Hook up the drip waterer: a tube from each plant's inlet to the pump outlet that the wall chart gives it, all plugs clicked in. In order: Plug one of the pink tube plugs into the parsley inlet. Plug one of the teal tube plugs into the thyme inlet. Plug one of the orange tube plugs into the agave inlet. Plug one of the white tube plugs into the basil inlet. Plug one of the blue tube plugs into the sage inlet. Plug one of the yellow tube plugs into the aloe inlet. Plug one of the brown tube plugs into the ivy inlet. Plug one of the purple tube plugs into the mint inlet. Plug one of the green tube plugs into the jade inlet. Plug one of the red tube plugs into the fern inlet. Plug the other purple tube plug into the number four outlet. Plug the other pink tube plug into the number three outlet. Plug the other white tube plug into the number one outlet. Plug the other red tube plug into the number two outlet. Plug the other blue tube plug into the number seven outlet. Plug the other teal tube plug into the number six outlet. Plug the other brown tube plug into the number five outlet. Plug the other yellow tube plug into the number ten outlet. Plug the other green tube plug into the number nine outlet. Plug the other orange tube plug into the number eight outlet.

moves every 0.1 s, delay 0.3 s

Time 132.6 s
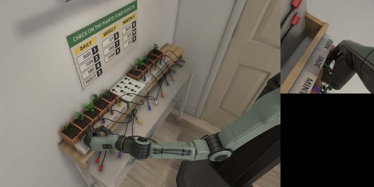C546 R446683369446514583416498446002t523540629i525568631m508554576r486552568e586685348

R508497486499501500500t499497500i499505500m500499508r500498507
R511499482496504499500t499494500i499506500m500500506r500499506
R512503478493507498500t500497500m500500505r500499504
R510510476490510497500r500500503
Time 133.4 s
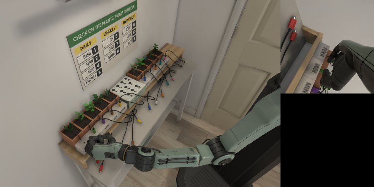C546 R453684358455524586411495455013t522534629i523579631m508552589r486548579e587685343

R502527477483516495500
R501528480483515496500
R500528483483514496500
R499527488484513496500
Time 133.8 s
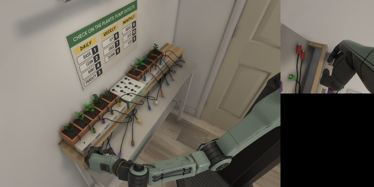C546 R456696347477548585403492478013t523534629i523579631m508552589r486548580e579679335

R498526492486512496500
R498520496489510497500
R498513499492506499500
R499507500495503500500
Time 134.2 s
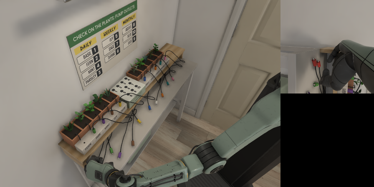C546 R457709339498568573400496501013t523534629i523579631m508552589r486549580e569672330

hold
R500500500
hold
hold
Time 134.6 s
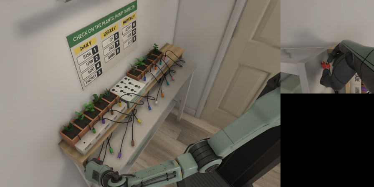C546 R457716337508576564401499513013t523534629i523579631m508552589r486549580e564667329

R499501501500499499500
R498503502500497500500
R497506503500496500500
R497509504500494500500t500501500i500499500
R497508504500495500500t500505500i501496500
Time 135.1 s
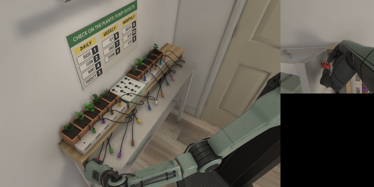C546 R456717338508577564401500512013t523534629i523579631m508552589r486549580e563667330

R498507503i501495500
R499504501500499500500i501495500
R500503500i500495500
Ri500495500
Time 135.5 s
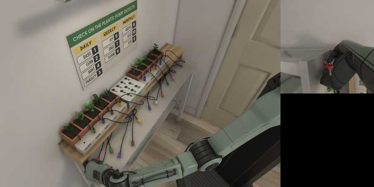C546 R455720339503576564400500505011t523535629i523578631m508552589r486549580e565669331

R501503500500500500500t500502500i501495500
Ri501495500
Rt500504499i501495500
Rt500500499i500499500
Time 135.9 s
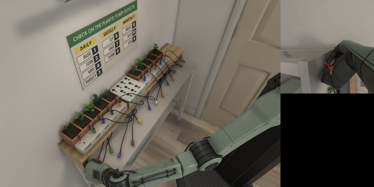C546 R454721339502577564400500504004t522539629i524572631m508552589r486549580e565669332

Rt501508496i501493496m500500498r500500498
R502503500t502514492i503487492m500500496r500500496
R502502499t503518490i504483490
R503502494m500500496r500500496
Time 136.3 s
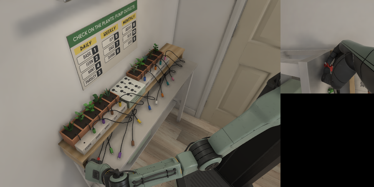C546 R454720339502577564400499504001t522540629i525569631m508552589r486549580e565669332

R504501489t503519490i503482490m500500496r500500497
R505500483m500500496r500500497
R505500479t502517491i503484491r500501497
R505500479t501508496i501493496m499500500r500500499
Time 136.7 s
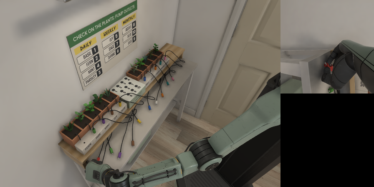C546 R455721338502577564400499504001t522541629i524569630m508552585r486549575e565669331

R505501482t500500499i499500500m500500502r500500502
R503502488t501499500i498501500
R501502495t501498500i499502499
Rt501498500
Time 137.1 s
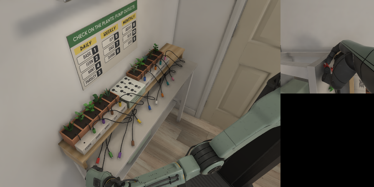C546 R457720330502577564400499504000t521541629i527568631m508552581r486549572e566668328

Rt500497500i499503500
R500498500496500500500t501495500i499508500m500500501r500500501
R500493500491500500500t500495500i498511501m500500503r500499503
R500491502485500501500i499507500m500500505r500499504
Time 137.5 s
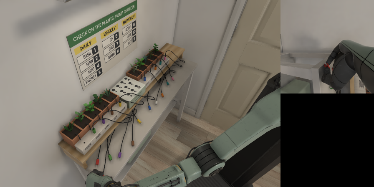C546 R458721327502577564400500504003t522539629i524570630m508552583r486549574e566668326

R501492504479500501500t500499500i500502500r500500504
R501495505476500500500i500499500m499500503
R501497505476500501500
R501499504476500501500
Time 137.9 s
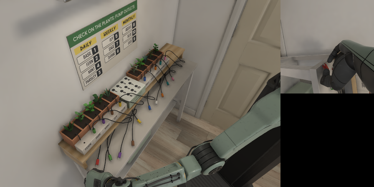C546 R458719327502584554400499504013t522534628i523580630m508552586r486548577e567670329

R501500504475500501500i500499500
R501500505475500501500
R502501505476500500500
R501500504480501500500
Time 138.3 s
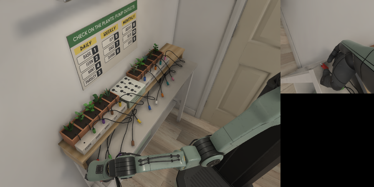C546 R458718327501598520400500504013t522534628i523579630m508552589r486549579e571675339

R500501503486501501500
R500501502492500501500
hold
hold
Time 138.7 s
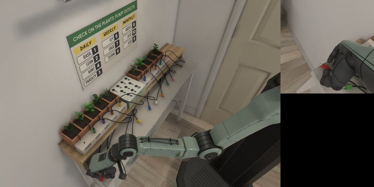C546 R459718327500599486400501504013t522534628i523579630m508552589r486549579e573678347

R499501501500499500500
R499503502500498500500
R498506502500498500500
R498508502500498500500t500501500i500498500
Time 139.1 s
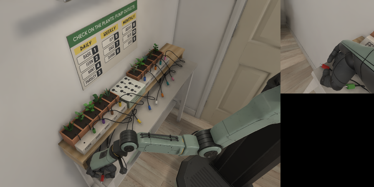C546 R459718327499598479400500504013t522534628i523579630m508552589r486549579e574679349

R499507502500498500500t500505500i500495500
R500506501
R500504500i501495500
Ri501495500
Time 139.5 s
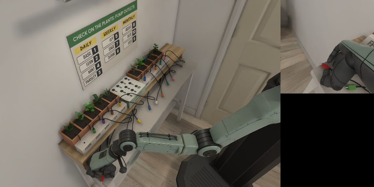C546 R458721328500598479400500501012t522534629i523578630m508552589r486549579e573678350

R500501500t500501500i501495500
Rt500502500i500495500
Ri499500500
Rt500502499i500497498
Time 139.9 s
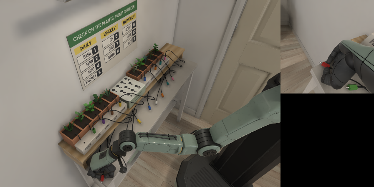C546 R458722329500598479400500500004t522539628i524572631m508552589r486549579e573678350

Rt501509495i502490494m500500497r500500497
Rt501506497i502492496m501500496
R500498500t501504499i501495499r500500496
R500495499501500500500m500500497r500501497
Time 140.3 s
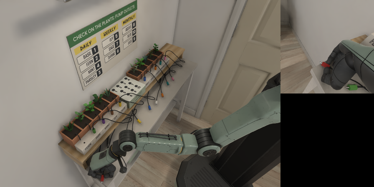C546 R458722329500598479400500500002t522540628i524570631m508552589r486549579e573678350

R500489499503499501500t500503499i500497499
R500483499507498502500t500504499i500496498
R499477499512497504500t500505498i501495498
R499473498517495505500t500506498i501494498m500500499r500500499
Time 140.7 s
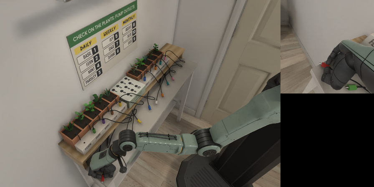C546 R458722329500598480400500500000t523541628i525567630m508552585r486549575e573678350

R498471499520495506500i501493497m500501498
R497471500522495507500t500507497r500500499
R496472501522494506500t501508497i502492496
R494472503523494506500t501509496i502491495
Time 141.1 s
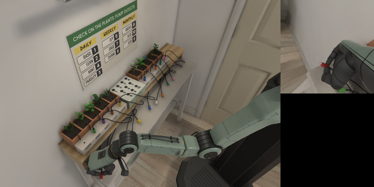C546 R458712329495600496400495494000t522541628i525567631m508552583r486550574e573678347

R492473505523494507500
R491475507522494507500t501510496i501490495r500500499
R490477509522494507500i502489494
R489478510523494507500t501511495m500500499
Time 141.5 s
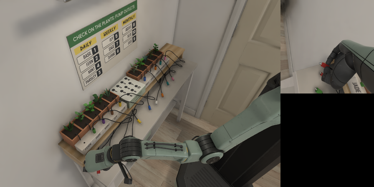C546 R455699331484594529402488483000t522542628i525567631m508553582r486550573e572677341

R489480511523494507500t501512494i502488493
R488483514522495507500
R488486516521495507500
R487487517521494507500t502513494i503487492m500500499r500501499
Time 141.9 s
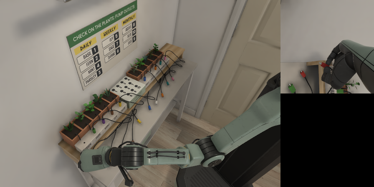C546 R450688336470577556406486469000t523542629i526567632m508553581r486550572e572676338

R488491519521494507500
R488494521520495507500t502514493i503486491m500500499r500501498
R490498520518495507500
R492502518516495506500t501515492i501484490m500500499
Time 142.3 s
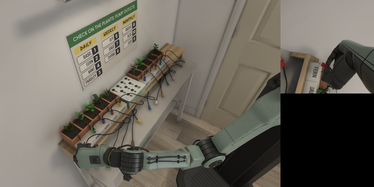C546 R444680344458552574410488457000t522542629i525567632m508553580r486550572e573677338

R494503514512497504500
R496502509508498502500t502516491i503484489m500500498r500500499
Rt501512494i500487492m500501497r500501498
R500501501t501509496i500491494r500501497
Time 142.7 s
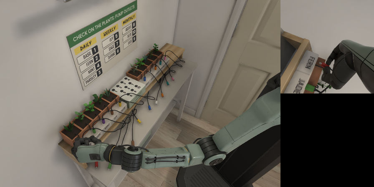C546 R439677353448525582415493448000t523542629i525567632m508553579r486551570e576679341

Rr500501498
Rm500500499
hold
hold
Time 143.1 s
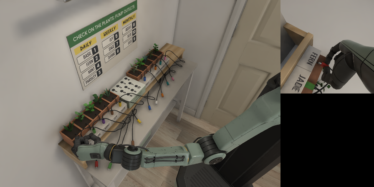C546 R437678355446518582416495446000t523542629i529567632m508554576r486552568e576679342

R500501500501500501500
R500501499502500502500
R500503499502500502500
R500504499502500502500
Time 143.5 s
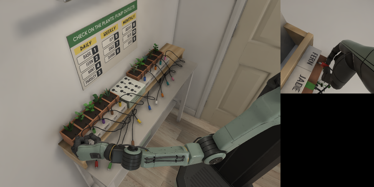C546 R437678355446519582416495446000t523542629i526567632m508554576r486552567e576679342

R500506499
R500507500
R500506500
R500506500t502510495i501489494
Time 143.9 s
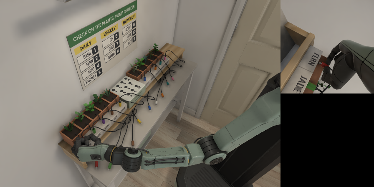C546 R437679355446515583416494446000t523542629i526567632m508554575r486552567e577680342

R500505500500500500500t502512494i501488492
Rt503514493i502486491
R500504500t504515492i503484490
Rt504517491i504483489
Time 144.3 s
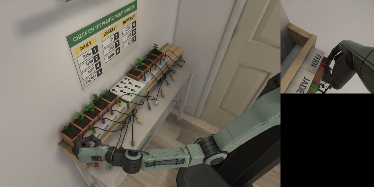C546 R437680355446514583416494446000t522542629i526567632m508554575r486552567e577680342

Rt504519489i504481487
R499504500500500499500
R499504500500500498500
R499505500500500497500t504519490
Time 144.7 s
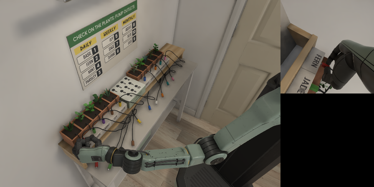C546 R438681355446514583416494446000t521542629i524567632m508554575r486552567e577680342

R499506500501500496500
R499507500
R499509500
R500510501
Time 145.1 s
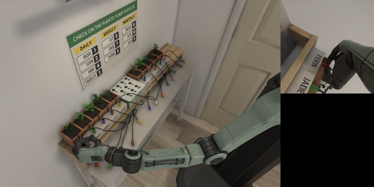C546 R437681355446515583416496446000t522542629i525567632m508554575r486552567e577680342

R500510501
R500511501
hold
R500510501
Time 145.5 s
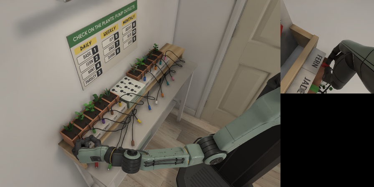C546 R437682355446515583416498446000t520543629i525567632m508554575r486552567e576679342

R499508501500500499500
hold
hold
R500504500
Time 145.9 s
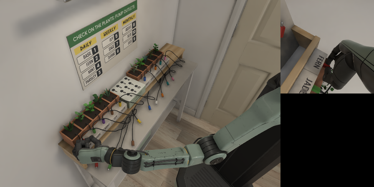C546 R437683355446515583416498446000t520543628i525567632m508554575r486552567e576679342

R500501500t507518490
R500498501
R500496500
R500497500t506517491i503483488
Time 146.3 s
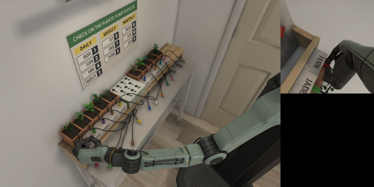C546 R437683355446516583416498446000t520543628i525567632m508554575r486552567e576679342

Rt505514493i502485490
Rt505516492i503484489
Rt505518490i503482488
Rt504519490
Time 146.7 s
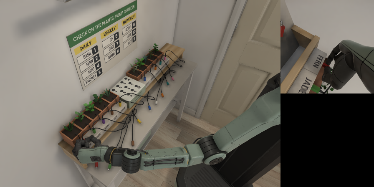C546 R437682355447516583416499446000t522542629i525567632m508554575r486552567e576679342

R500498500
R500497500
hold
hold
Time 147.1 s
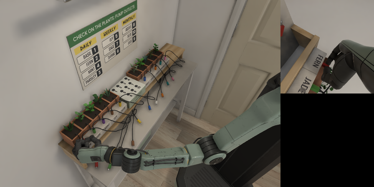C546 R437682355446516583416499446000t523542629i525567631m508554575r486552567e576679342

R500502500
R500507500
R500509500
R500510500t503515492i503486491
R499508500t501505498i501495497
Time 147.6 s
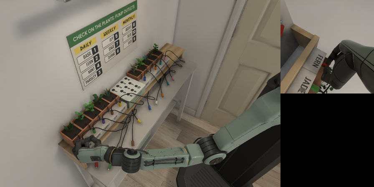C546 R437682355446516583416498446000t523542629i525567631m508554575r486552567e576679342

R500505500t501500500i501500500
R500504500t501499500i500501500
R500503501t501499500i500501500
Rt501499500i499502500
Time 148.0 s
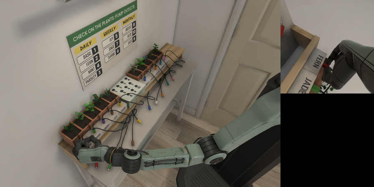C546 R437682355446515583416498446000t522542629i524567631m508554575r486552567e576679342

R501501500t501497500i500504500
R502500498t500494500i499507499m500499504r500498504
R503499495t500499500i500502500m500499507r500498506
R506497490499500500500t499498500i499503500m500500507r500499506
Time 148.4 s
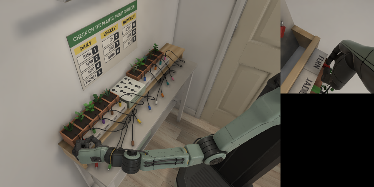C546 R437683355446516583416498446002t523540629i524569631m508554575r486552567e576679342

R509496487498501500500t499496500i499505500m500500507r500499507
R512499487494503499500m500500506r500499506
R513503489489504497500t500498500m500499505r500499505
R514507492484505497500t500501500m500500503
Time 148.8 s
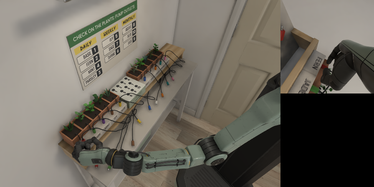C546 R439682352446517583416498446008t523536629i524574631m508553583r486550573e578680341

R515510497481507496500m500500502
R515512501479508496500
R515511502479508496500
R516512503479508495500
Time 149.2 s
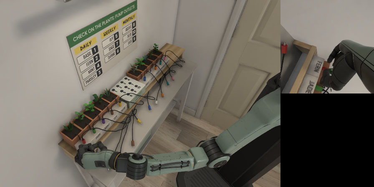C546 R446685347453535581412491453013t522534629i523578631m508553589r486549579e579681339

R516512504478508495500
R515512505478508496500
R515512505479508496500
R515513506479508495500
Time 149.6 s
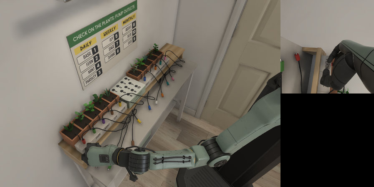C546 R453692348465562570407485468012t522534629i523578631m508553589r486549579e580682340

R515513506479508495500
R515514507478508496500
R515515507478508496500
R515515507478508495500
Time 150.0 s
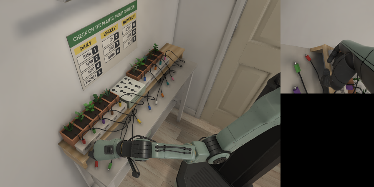C546 R460698349477584549403483485012t522534629i523578631m508553589r486549579e582683344

R514515507478508495500
R514516507479508496500
R513517507480507496500
R511517507480507496500
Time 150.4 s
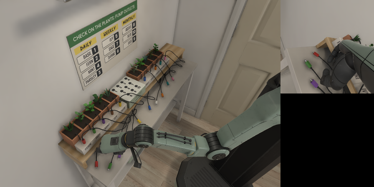C546 R468706351488597520401487502012t522534629i523578631m508553589r486549579e584684349

R509516506482506496500
R506512505487505497500
R503508503492503498500
R502504500496501499500
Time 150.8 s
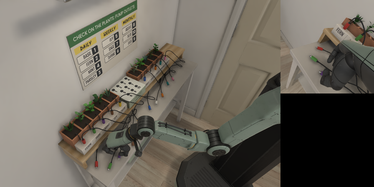C546 R473713353494599490401496516012t522534629i523578631m508553589r486549579e588686354

hold
R500500500
hold
hold
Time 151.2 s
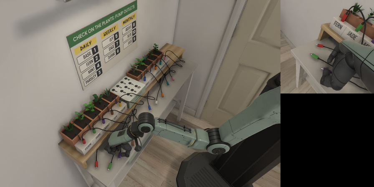C546 R475716353497598480402501520012t522534629i523578631m508553589r486549579e589687357

hold
R501501502500499500500
R503502504500498500500
R504503506500497500500
R505504506500496501500
R504504505500496500500
R503502504500497500500
